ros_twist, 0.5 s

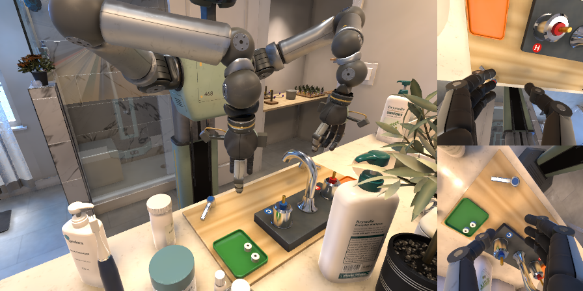R 468 -159 150, -12 11 -99, -75 64 17, 51, tips 0 -35 144, 23 34 146, 0 33 146, -23 33 147. L 458 182 149, -15 -10 -98, 11 -99 8, 51, tips 0 35 145, 23 -33 146, 0 -33 147, -23 -33 147. Base. Camera 863 -468 467, -77 48 -41, 53 85 -1

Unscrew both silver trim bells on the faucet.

right_twist: {linear: {x: 0.093, y: 0.069, z: 0.000}, angular: {x: -0.24, y: 0.01, z: -1.69}}
right_gripper: {position: 0.051}
right_thumb: {thumb_x: 0.000, thumb_y: 0.000, thumb_z: 0.000}
right_index: {index_x: 0.000, index_y: 0.000, index_z: 0.000}
right_middle: {middle_x: 0.000, middle_y: 0.000, middle_z: 0.000}
right_ring: {ring_x: 0.000, ring_y: 0.000, ring_z: 0.000}
left_twist: {linear: {x: 0.106, y: -0.077, z: -0.001}, angular: {x: -0.01, y: -0.24, z: -1.25}}
left_gripper: {position: 0.051}
left_thumb: {thumb_x: 0.000, thumb_y: 0.000, thumb_z: 0.000}
left_index: {index_x: 0.000, index_y: 0.000, index_z: 0.000}
left_middle: {middle_x: 0.000, middle_y: 0.000, middle_z: 0.000}
left_ring: {ring_x: 0.000, ring_y: 0.000, ring_z: 0.000}
cmd_vel: {linear: {x: 0.000, y: 0.000}, angular: {z: 0.000}}
